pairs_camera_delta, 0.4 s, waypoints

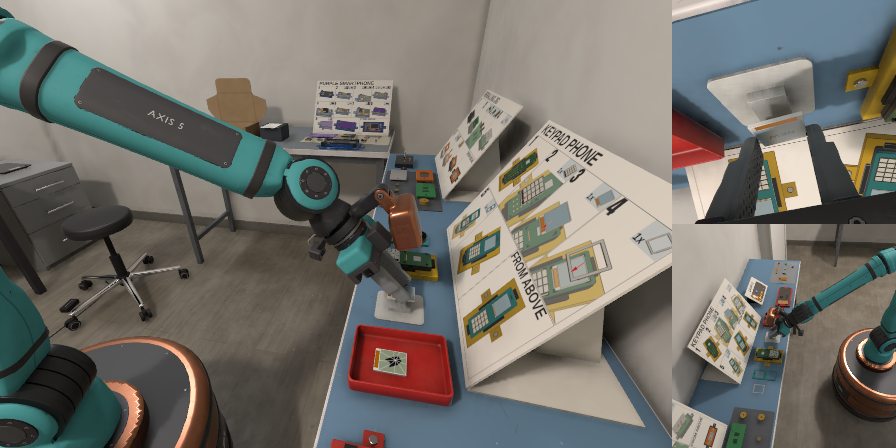R 109 103 505, 70 69 20, 22 -48 85, 35. Camera 380, -2 -88 -48

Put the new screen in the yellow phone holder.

position x=+38 y=-56 z=+60 rotation rx=+4.5 ry=-1.0 rz=+1.9 grip=-5
